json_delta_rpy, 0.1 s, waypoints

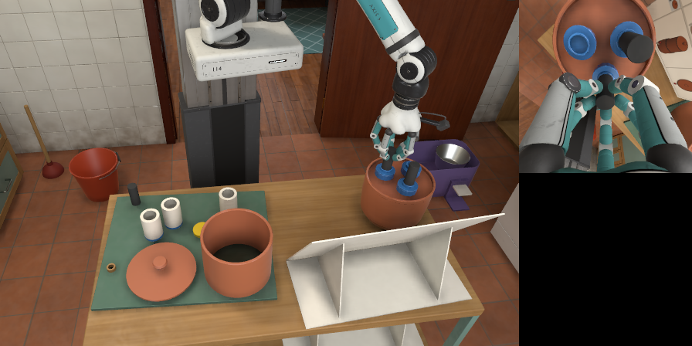R 531 334 217, -1 0 -100, -10 -99 0, 24, tips 0 -20 145, 19 -6 146, 11 17 146, -12 17 146, -20 -7 146. Base. Camera 1265 -246 922, -71 21 -67, 28 96 1

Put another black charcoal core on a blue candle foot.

{"arm": {"position": {"x": 0.0, "y": 0.1, "z": -1.5}, "rotation": {"roll": -0.4, "pitch": -0.2, "yaw": 0.0}, "grip": 0.19, "thumb": {"thumb_x": 0.0, "thumb_y": -2.5, "thumb_z": -0.7}, "index": {"index_x": 2.6, "index_y": -0.8, "index_z": -0.6}, "middle": {"middle_x": 1.8, "middle_y": 1.7, "middle_z": -0.7}, "ring": {"ring_x": -1.8, "ring_y": 1.8, "ring_z": -0.7}, "little": {"little_x": -2.6, "little_y": -0.9, "little_z": -0.7}}, "base": {"forward": 0.3, "left": -0.6, "turn_left": 0.0}}
